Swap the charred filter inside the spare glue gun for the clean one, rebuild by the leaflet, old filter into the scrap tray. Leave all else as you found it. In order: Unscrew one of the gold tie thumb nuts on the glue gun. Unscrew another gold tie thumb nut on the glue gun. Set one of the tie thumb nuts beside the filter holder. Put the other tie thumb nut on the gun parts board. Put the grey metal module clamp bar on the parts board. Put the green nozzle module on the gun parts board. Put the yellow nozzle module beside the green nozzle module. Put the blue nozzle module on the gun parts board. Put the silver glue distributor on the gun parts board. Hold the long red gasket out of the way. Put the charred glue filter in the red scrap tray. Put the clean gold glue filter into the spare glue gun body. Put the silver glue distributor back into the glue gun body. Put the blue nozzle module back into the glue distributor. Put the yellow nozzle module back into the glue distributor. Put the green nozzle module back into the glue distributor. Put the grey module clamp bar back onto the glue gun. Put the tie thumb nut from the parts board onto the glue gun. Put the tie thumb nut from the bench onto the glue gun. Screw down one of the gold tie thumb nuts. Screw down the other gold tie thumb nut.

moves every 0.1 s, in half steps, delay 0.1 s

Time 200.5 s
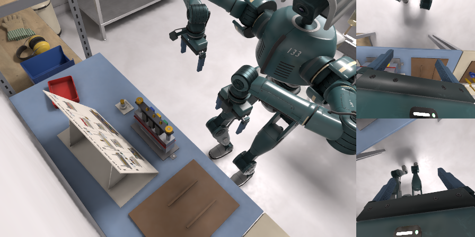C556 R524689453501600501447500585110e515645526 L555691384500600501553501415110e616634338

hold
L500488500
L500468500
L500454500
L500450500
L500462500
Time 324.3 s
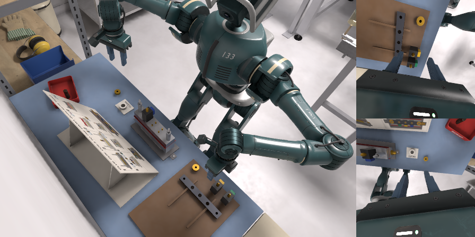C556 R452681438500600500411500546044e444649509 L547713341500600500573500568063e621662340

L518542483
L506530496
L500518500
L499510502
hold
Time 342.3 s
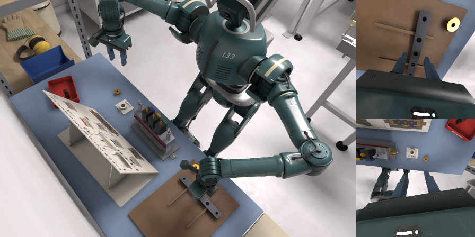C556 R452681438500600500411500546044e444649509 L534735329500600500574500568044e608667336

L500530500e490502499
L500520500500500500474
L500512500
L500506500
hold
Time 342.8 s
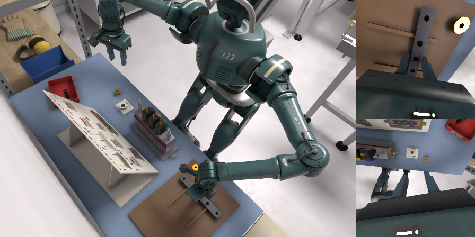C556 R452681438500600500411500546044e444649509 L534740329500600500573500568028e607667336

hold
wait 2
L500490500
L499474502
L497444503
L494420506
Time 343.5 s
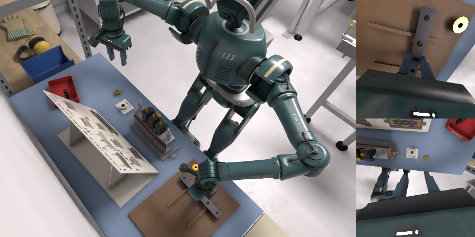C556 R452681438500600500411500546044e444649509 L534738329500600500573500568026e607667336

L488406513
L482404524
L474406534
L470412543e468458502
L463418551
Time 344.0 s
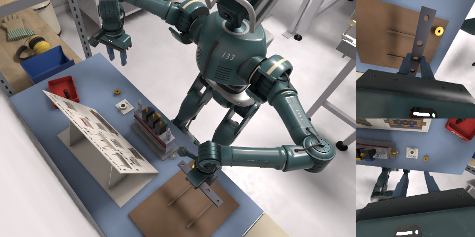C556 R452681438500600500411500546044e444649509 L530714334500600500573500568026e605659337

L457426556
L453436563
L449442568
L448450571
L445456575e435462519
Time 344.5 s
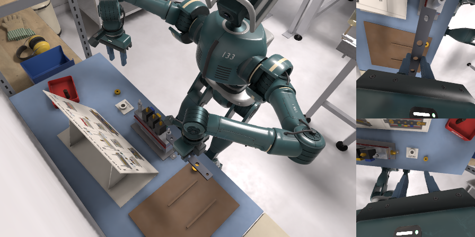C556 R452681438500600500411500546044e444649509 L518695351500600500574500568026e592649338

L443466578e429464524
L441472580e429470526
L440482582e428476529
L440490582e426480535
L440502582
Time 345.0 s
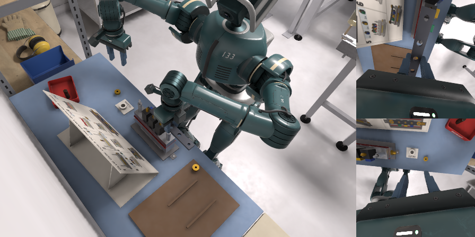C556 R452681438500600500411500546044e444649509 L501686375501600500573500568026e568639347

L443514578
L451530566
L463540551
L478540529
L493532510
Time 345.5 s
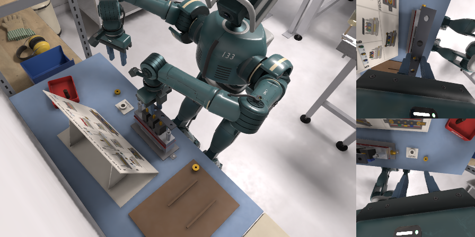C556 R452681438500600500411500546044e444649509 L489693393501600500574499568026e553641355

L499522502
L501512498
hold
L500500500
hold
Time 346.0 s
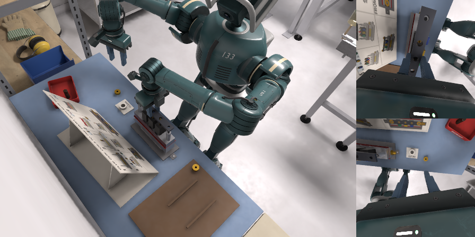C556 R452681438500600500411500546044e444649509 L488698393500600500573500568026e553643354

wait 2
L502502501
L500504500
L500508500
L500508500
L500508500
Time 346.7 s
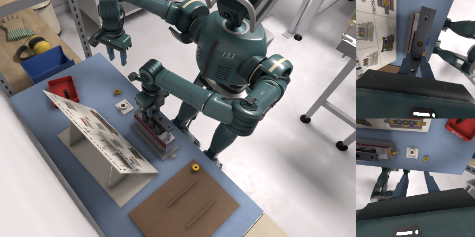C556 R452681438500600500411500546044e444649509 L488700393501600500574500568026e552644354

L500508500
L500510500
L500510500
L500510500
L500510500
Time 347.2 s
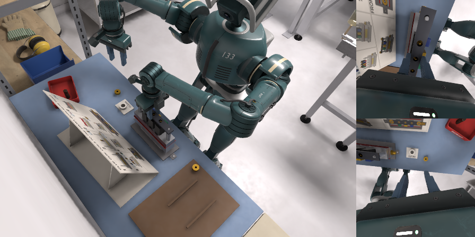C556 R452681438500600500411500546044e444649509 L488703393500600500573500568026e552645354

L500510500499500502500
L500508500
L500508500
L500506500
hold
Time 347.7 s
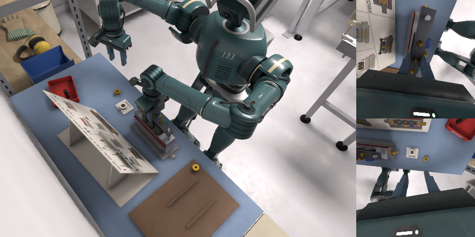C556 R452681438500600500411500546044e444649509 L488705393500600500573500568026e552646353

hold
R499506502500516500500 L500502500500500500510
R496516505500532500500 L500502500500500500518
R491536510500550500500 L500494500
R487554515500564500500 L502478501500498500500
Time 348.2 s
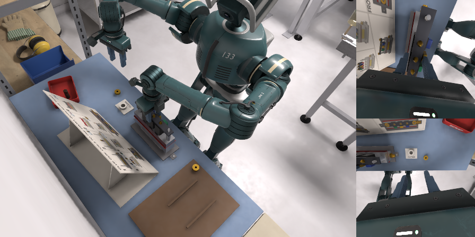C556 R451685440500600500424499565044e444651511 L488705393500600500573500568044e552646353

R486566519498570499500 L511454493500484500500e516470501
R483574520498572499500 L525438481500470500500e533460496
R483578522500574500500 L548448461500456500500
R483580522500574500500 L569470442500444500500
R483582520498572499500e505526531 L580496433500442500500
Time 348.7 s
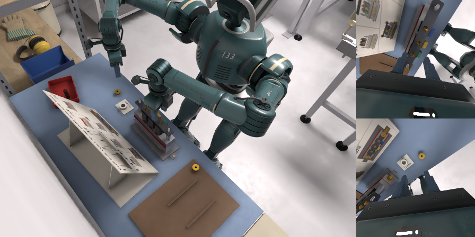C556 R447706445500600501483499598044e444659519 L498693385500600500548500588044e565639349

R483584520498572499500e505524529 L582516434500444500500
R485582520500574500500e503528522 L580534435501446498500
R485580520500572500500e504524520 L576548438501448498500
R487570515500564500500 L571558441500452500500
R490558512500556500500 L567566448500454500500
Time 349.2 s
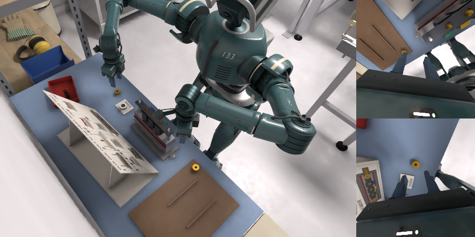C556 R444726450500600500542500591044e446664524 L517701369500600500504500600044e585642341

R494542506499538502500 L559576454501456498500
R497528503497518501500 L551584460499460497500e554536490
R500518500498506499500 L537588470498466499500e533532494
R500512500 L523582482500474500500e514532494
R500506500 L511564491500484500500e504524495
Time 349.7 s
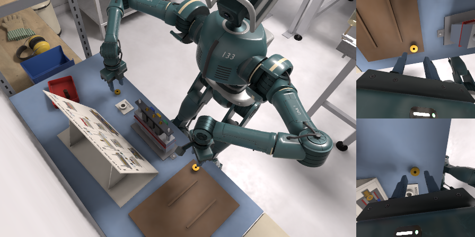C556 R443735451500600500563500578044e446668525 L531725358500600500465500594044e602655337

R500502500 L504542495
L500524500500498500500
L500516500
hold
hold
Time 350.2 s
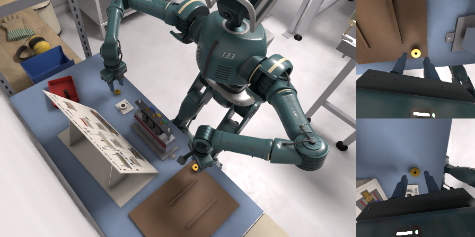C556 R443735451500600500563500578044e446668525 L531733357500600500462500592044e601657337

hold
R499514497 L497514501
R499526497 L496526501
R499532497 L496532499
R499530497 L498530499
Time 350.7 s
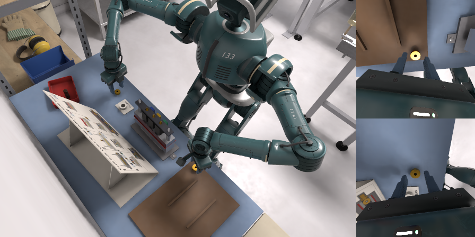C556 R442740451500600500563500578044e445669524 L531737357500600500462500592044e599659336

R500524500 L500524500
R500516500500498500476 L501516498497500501476
R500510500 L502510501
hold
R500502500 L500502500
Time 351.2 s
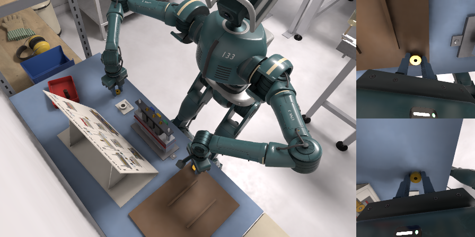C556 R442744451500600500562500578027e445670523 L531741357500600499462500592027e599661336

hold
hold
R500490500 L500490500
R503474499 L500476500
R510450488 L497450501
R521432475 L494426504
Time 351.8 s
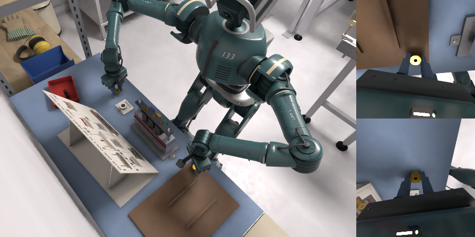C556 R443741451500600500562500578026e445670524 L531739357500600500462500592026e599660336

R530424459e491468463 L484410510e498458508
R536424453 L479406514e484454510
R542426448 L471408520e474456510
R543430444 L462410526e465456512
R544432443500502500500 L454416532e453456514
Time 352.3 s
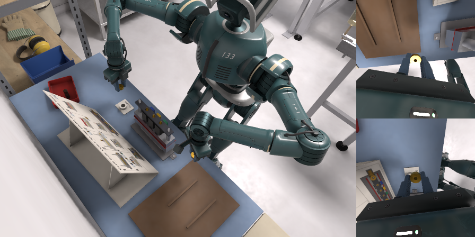C556 R451722440500600500562500578026e443662514 L526716360500600499462500592026e598650338

R544432441 L448422538e444458518
R546434441 L440432542e434462521
R547436439 L435442544e431464526
R549440438 L437460545e431472526
R549444438 L443478541e438482524
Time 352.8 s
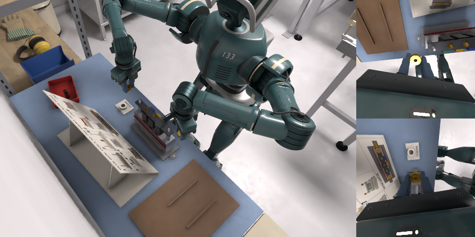C556 R464702422500600500563500578026e444649491 L510694372500600499462501592026e578637345

R546458441 L462502528e457494516
R539474450 L481518513
R526496466 L493520502
R512512483 L498512499
R504516495 L500506500
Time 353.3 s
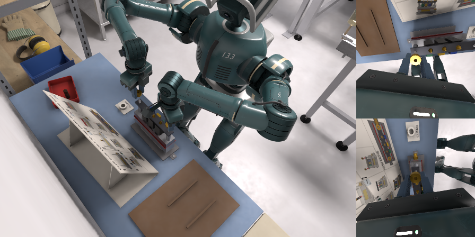C556 R474694409500600500563500578026e447645479 L503695377500600500462500592026e571637347

R500512500
R500508500
hold
hold
hold
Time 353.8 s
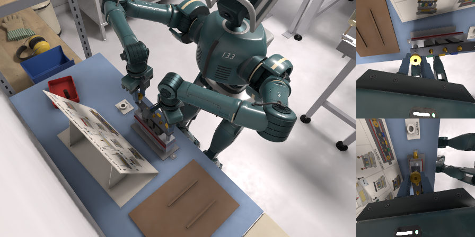C556 R474697409500600500563500578026e447646478 L503696377500600500462500592026e572637347

R500500500 L500500500
R500504500 L500502500
R500506500 L500506500
R500510500 L500510500
R499510502 L500512500
R499510502 L500512500
R500512500 L500510500
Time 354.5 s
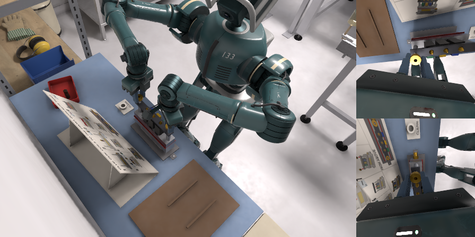C556 R474699409500600500563500578026e446648478 L503699377500600500462500592026e571639347

R500512500 L500510500
R500510500 L500512500
R500510500 L499512502
R500508500 L499508502
hold
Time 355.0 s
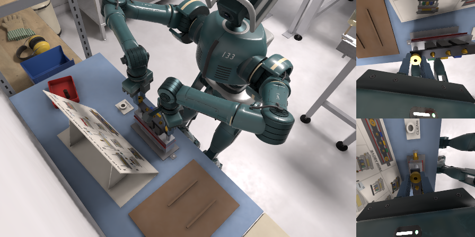C556 R474702409500600500563500578026e446649478 L503701377500600500462500592026e571640346

hold
R500502500500512500500 L501504504502512501500
R500502500500530500500 L501504504503530499500
R500502500500564500500 L501504504501564498500
R500502500498594499500e506484502 L501504504501594498500
